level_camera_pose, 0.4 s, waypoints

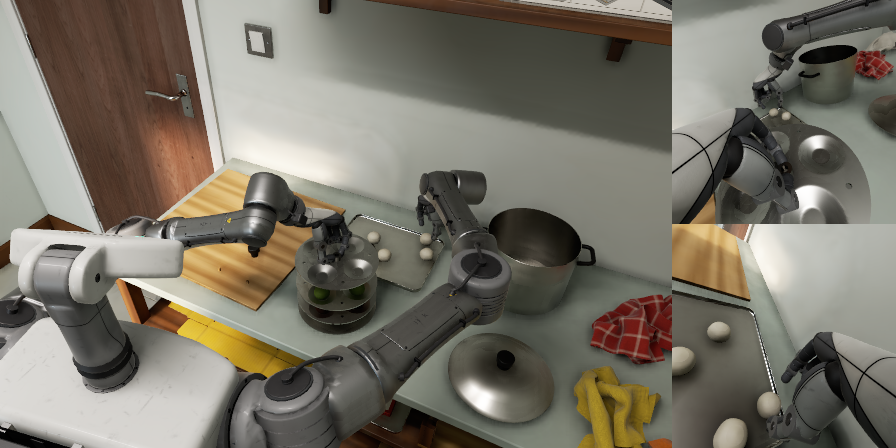R 238 892 1044, 0 100 0, -35 0 94, 30, tips 13 19 134, 17 83 136, 6 47 80, -11 43 71. L -3 795 834, 25 93 -25, -71 0 -70, 4, tips 17 -36 122, 19 -65 123, 7 -49 68, -11 -46 61. Base. Camera 1768, 0 64 77, 100 1 0
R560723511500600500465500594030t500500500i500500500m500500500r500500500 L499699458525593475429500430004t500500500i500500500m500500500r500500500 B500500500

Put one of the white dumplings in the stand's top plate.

L499699458525593475429500429000t499488496i502511495
